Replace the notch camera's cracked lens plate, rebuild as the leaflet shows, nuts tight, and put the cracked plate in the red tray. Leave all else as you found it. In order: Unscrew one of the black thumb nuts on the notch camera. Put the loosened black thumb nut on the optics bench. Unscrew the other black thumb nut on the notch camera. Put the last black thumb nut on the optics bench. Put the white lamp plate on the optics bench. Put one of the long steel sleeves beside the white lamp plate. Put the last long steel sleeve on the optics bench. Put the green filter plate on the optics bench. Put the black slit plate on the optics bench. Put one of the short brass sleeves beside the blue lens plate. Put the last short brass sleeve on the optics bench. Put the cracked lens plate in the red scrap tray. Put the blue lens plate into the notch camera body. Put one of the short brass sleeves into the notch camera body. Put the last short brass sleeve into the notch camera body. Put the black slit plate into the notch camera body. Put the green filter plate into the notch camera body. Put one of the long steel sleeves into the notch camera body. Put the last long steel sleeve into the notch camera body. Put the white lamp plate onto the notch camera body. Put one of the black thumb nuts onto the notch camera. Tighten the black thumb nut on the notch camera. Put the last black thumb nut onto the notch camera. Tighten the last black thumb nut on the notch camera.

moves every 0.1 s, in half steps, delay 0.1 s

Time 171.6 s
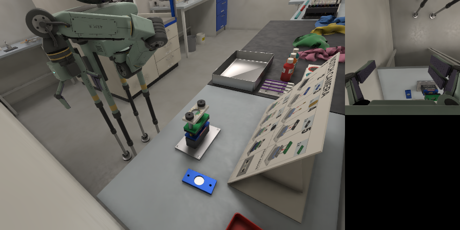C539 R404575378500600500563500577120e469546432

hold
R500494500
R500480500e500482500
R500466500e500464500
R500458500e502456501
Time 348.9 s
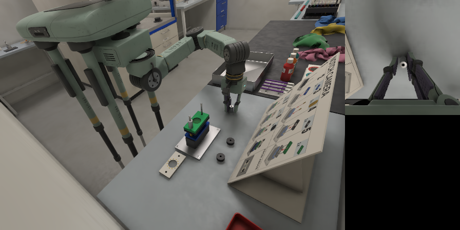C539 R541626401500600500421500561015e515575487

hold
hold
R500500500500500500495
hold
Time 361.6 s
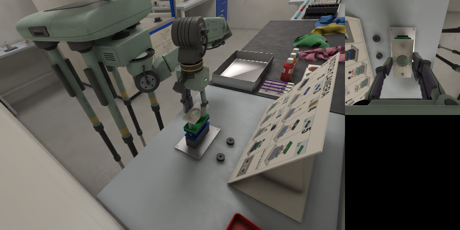C539 R500594366500600500420500560047e534559445

hold
R500502500500500500513
hold
hold
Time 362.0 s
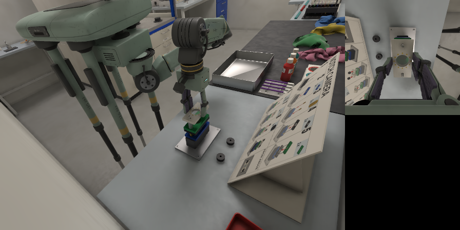C539 R500594366500600500420500560048e534559445

hold
hold
hold
R500494500
R500482500
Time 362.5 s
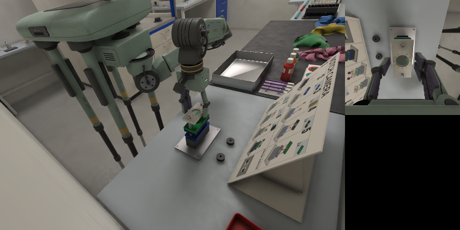C539 R500594366500600500420500560060e534559445

R508472486500500500479
R525464460
R540472434
R551492417
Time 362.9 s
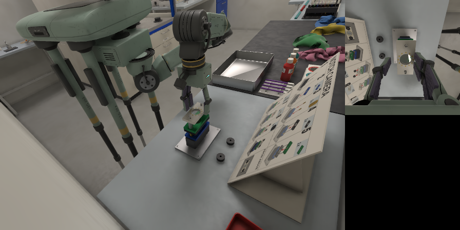C539 R504588360500600500420500560050e534555439

R551528417
R544568429499502497500
R534596449
R523612464
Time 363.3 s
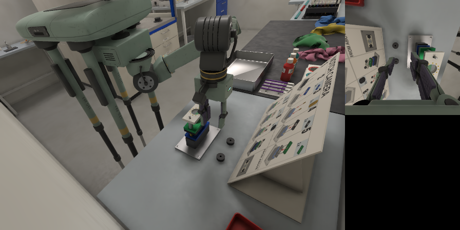C539 R513594346500600501421499561039e536558429

R513604479
R504580491
R502552496
R500524500
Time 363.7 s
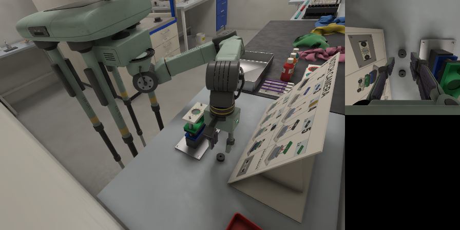C539 R516614340500600500421500561039e539567426

R500510500
hold
hold
hold
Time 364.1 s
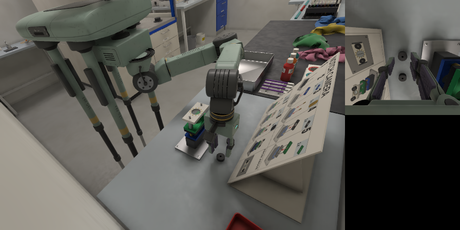C539 R516618340500600500421500561039e539569427

R500518500
R500536500
R500546500
R500542500
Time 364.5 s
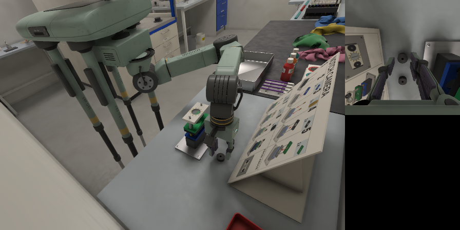C539 R516623340500600500421500561039e540571427

R500526500
R500508500
hold
R502500501500500500483
hold
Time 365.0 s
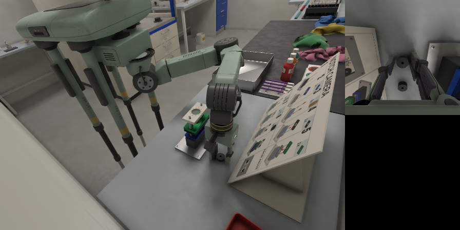C539 R516627340500600500421500561039e540574427

R500500500
hold
hold
hold
hold
